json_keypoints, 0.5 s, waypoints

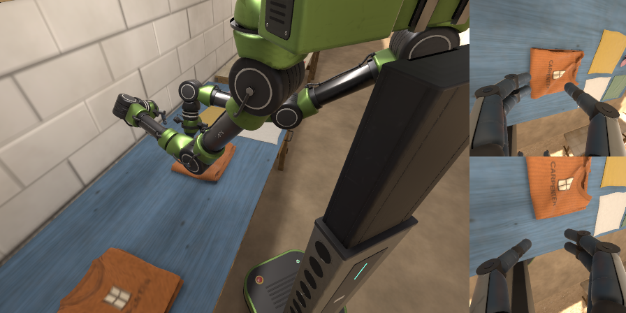R 477 289 1107, 24 -25 -94, 66 -67 34, 51, tips 0 -35 145, 12 34 147, -12 34 147. L 646 425 1106, 24 -25 -94, 65 -67 34, 52, tips 0 35 145, 12 -34 147, -12 -34 147. Base. Camera -315 461 1725, 69 -28 -67, -40 -92 -2
{"right": {"points": [448.5, 318.3, 1219.4, 453.6, 312.8, 1094.5, 500.3, 264.8, 1118.9], "thumb": [0.0, -34.7, 145.3], "index": [11.5, 33.8, 146.6], "middle": [-11.5, 33.7, 146.6]}, "left": {"points": [617.2, 454.5, 1219.2, 669.2, 400.6, 1118.7, 622.1, 449.2, 1094.1], "thumb": [0.0, 35.2, 145.5], "index": [11.5, -33.9, 146.5], "middle": [-11.5, -33.7, 147.0]}, "base": [0.0, 0.0, 0.000]}

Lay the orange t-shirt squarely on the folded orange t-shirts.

{"right": {"points": [448.4, 317.8, 1088.5, 453.3, 312.3, 963.4, 500.3, 264.0, 988.0], "thumb": [0.0, -34.6, 145.3], "index": [11.5, 33.8, 146.5], "middle": [-11.5, 33.8, 146.5]}, "left": {"points": [617.7, 455.1, 1088.0, 669.7, 401.2, 987.6, 622.6, 449.8, 962.9], "thumb": [0.0, 34.8, 145.4], "index": [11.5, -33.7, 146.5], "middle": [-11.5, -33.6, 147.0]}, "base": [0.2, -0.2, 0.000]}
